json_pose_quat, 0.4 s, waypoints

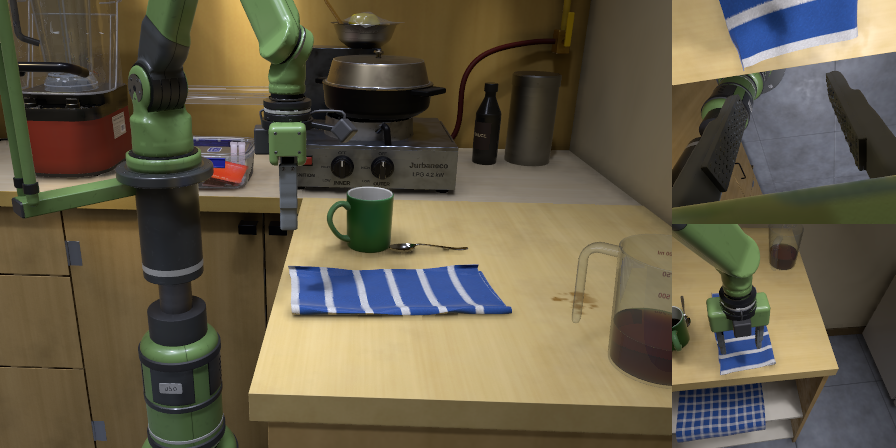R 344 7 935, 0 0 -100, 77 -63 0, 67. Camera 1002 -519 1234, -68 64 -35, 68 73 1
{"arm": {"position": [0.344, 0.007, 0.935], "rotation": [0.000, -0.904, -0.428, -0.002], "gripper": 0.067}}

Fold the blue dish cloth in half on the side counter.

{"arm": {"position": [0.345, -0.011, 1.000], "rotation": [-0.001, -0.904, -0.428, 0.002], "gripper": 0.104}}
